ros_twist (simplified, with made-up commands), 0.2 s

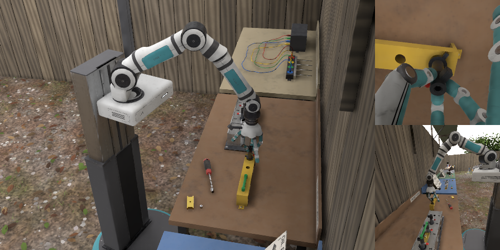R 563 254 128, 0 0 -100, 51 86 0, 14, tips 0 -15 147, 99 -32 141, 9 13 147, -9 12 146, -99 -32 141. Base. Camera 1183 -1250 1346, -45 70 -55, 85 52 -5

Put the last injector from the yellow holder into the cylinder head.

twist: {linear: {x: 0.003, y: 0.003, z: 0.095}, angular: {x: 0.00, y: 0.00, z: 0.00}}
gripper: {position: 0.000}
thumb: {thumb_x: 0.000, thumb_y: 0.000, thumb_z: 0.000}
index: {index_x: -0.013, index_y: 0.006, index_z: 0.007}
middle: {middle_x: 0.000, middle_y: 0.000, middle_z: 0.000}
ring: {ring_x: 0.000, ring_y: 0.000, ring_z: 0.000}
little: {little_x: 0.018, little_y: 0.006, little_z: 0.007}
cmd_vel: {linear: {x: 0.000, y: 0.000}, angular: {z: 0.00}}
